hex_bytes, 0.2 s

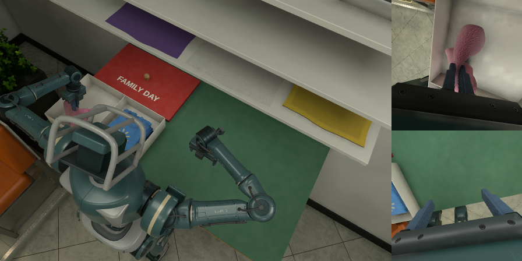R 91 1112 507, 2 100 10, 83 3 -56, 100. L -547 1274 834, -17 95 -27, 50 32 81, 8. Base. Camera 1420, 5 87 49, 100 -5 0

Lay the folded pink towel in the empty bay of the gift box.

80080080080080080017C8388DF82F84E7F77FAF5D800800800
